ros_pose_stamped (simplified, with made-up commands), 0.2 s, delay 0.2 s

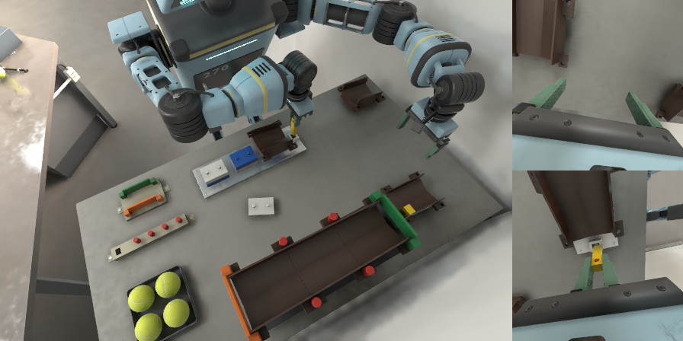R 391 99 114, -1 1 -100, -100 0 1, 17. L 633 369 116, -1 -1 -100, -100 6 1, 110. Base. Camera 832 -209 794, -44 15 -89, 45 89 -7
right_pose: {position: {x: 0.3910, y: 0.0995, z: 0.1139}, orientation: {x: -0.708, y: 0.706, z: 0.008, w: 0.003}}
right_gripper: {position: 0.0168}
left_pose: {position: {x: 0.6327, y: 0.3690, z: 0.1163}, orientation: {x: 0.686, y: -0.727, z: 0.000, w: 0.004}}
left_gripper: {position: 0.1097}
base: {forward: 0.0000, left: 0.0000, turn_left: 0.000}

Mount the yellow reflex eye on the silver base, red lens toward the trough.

right_pose: {position: {x: 0.3931, y: 0.0986, z: 0.1116}, orientation: {x: -0.708, y: 0.706, z: 0.008, w: 0.002}}
right_gripper: {position: 0.0000}
left_pose: {position: {x: 0.6327, y: 0.3690, z: 0.1161}, orientation: {x: 0.686, y: -0.727, z: 0.000, w: 0.004}}
